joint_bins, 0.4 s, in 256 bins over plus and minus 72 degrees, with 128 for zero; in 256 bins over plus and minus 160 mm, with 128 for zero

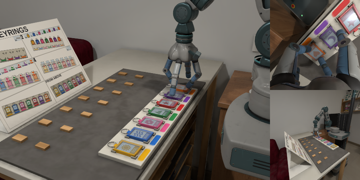R joints 81 -74 12 129 0 39 -7, 381 -201 890, 0 0 -100, 100 0 0, 38, tips 0 -29 156, 97 0 156, 0 28 156, -98 0 156. Torso joints 591. Camera 106 743 1276, 41 -82 -39, -89 -45 0

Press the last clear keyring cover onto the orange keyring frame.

128 128 129 128 128 127 128 36 128 128 128 128 128 128 128 128 128 128 128 128 128
